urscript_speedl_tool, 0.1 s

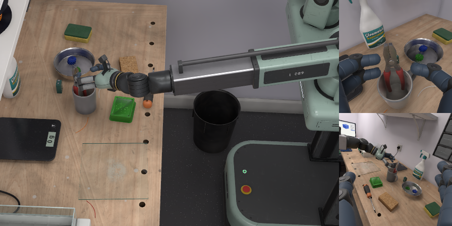R 66 1136 1583, -62 7 -78, -77 -25 59, 126, tips 0 -75 146, 12 74 147, -12 74 147. L -217 1308 1255, -74 39 55, 63 13 77, 42, tips 0 30 129, 12 -29 130, -12 -29 131. Camera 1474, 4 77 64, 100 -5 0

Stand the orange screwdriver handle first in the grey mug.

speedl(in_tool([0.000, 0.000, 0.000, 0.00, 0.00, 0.00]), a=5) # right
rq_move(0) # right
set_thumb([0.000, 0.000, 0.000]) # right
set_index([0.000, 0.000, 0.000]) # right
set_middle([0.000, 0.000, 0.000]) # right
speedl(in_tool([0.004, 0.083, -0.065, -0.30, -0.45, 0.37]), a=5) # left
rq_move(195) # left
set_thumb([0.000, -0.036, 0.000]) # left
set_index([0.000, 0.050, 0.000]) # left
set_middle([0.000, 0.050, 0.001]) # left
